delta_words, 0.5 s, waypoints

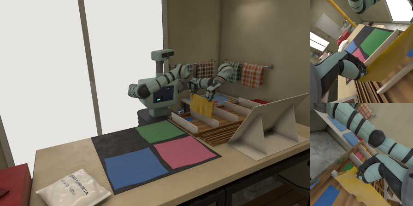R 250 402 1433, 0 100 -1, 91 0 42, 0, tips 12 36 103, 17 47 104, 4 47 104. L 333 402 1255, -1 100 0, 91 0 42, 0, tips 14 -36 103, 18 -48 105, 4 -46 104. Base. Camera 589, -2 31 95, 100 5 0

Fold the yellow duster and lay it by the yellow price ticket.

R away 1 tipaway 0t502509496i500492497m499497499 L away 1 tipaway 0t501489495i499509496m500503499 B506642497
